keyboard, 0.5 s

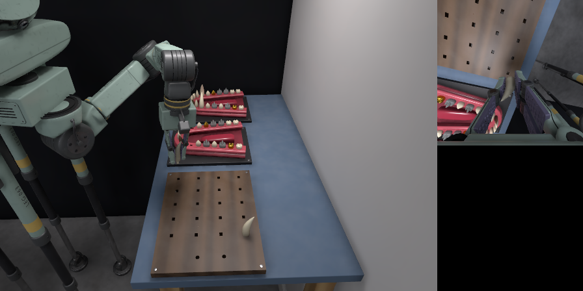R -119 479 612, -10 99 -4, -94 -10 -32, 17. Camera 584, -1 59 80, 100 1 0

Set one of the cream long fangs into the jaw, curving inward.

> d10 r1 w72 q32 x15
